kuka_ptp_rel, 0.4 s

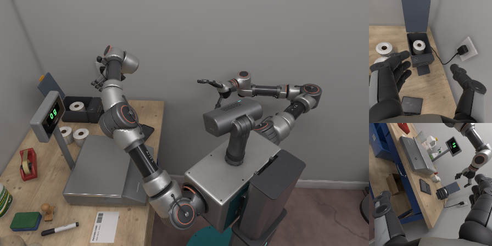R joints 49 96 -53 130 -4 43 119, 408 -239 198, 20 97 -13, 50 1 87, 126, tips 0 -91 135, 23 90 136, 0 90 136, -23 90 136. L joints 132 4 -125 51 -82 67 -17, 785 97 283, 75 22 -63, 42 -89 20, 84, tips 0 52 145, 23 -50 147, 0 -50 147, -23 -50 147. Torso joints 552. Base. Camera -274 564 1043, 52 -50 -70, -69 -73 1

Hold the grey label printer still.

R: PTP_REL {A1 -3.29, A2 -14.37, A3 -2.56, A4 -0.87, A5 9.35, A6 -14.91, A7 -5.84}
L: PTP_REL {A1 -3.16, A2 0.60, A3 0.17, A4 0.82, A5 -11.47, A6 -5.07, A7 8.99}
L: GRIP(85.0)
